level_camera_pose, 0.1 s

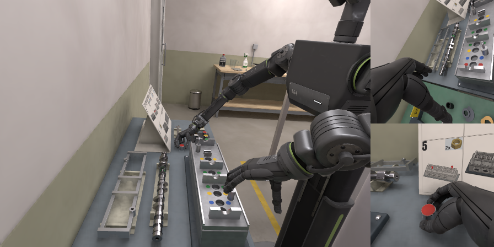R 29 586 1037, -6 69 -72, -100 0 9, 33, tips 13 17 105, 21 61 106, 6 62 106, -9 35 48, -18 35 43. L 168 302 348, 0 100 0, 79 0 -61, 81, tips 13 10 103, 18 -89 104, 3 -90 105, -11 -90 102, -24 -88 86. Base. Camera 1454, 3 40 92, 100 -8 0
R507647509494569428400500509033t500500500i500500500m500500500r500500500l500500500 L542576337500600500579500439081t500500500i500500500m500500500r500500500l500500500 B500500500

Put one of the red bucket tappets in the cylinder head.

R507647509494569428400500509040t500497500i500505500m500504500r500500505l500499504
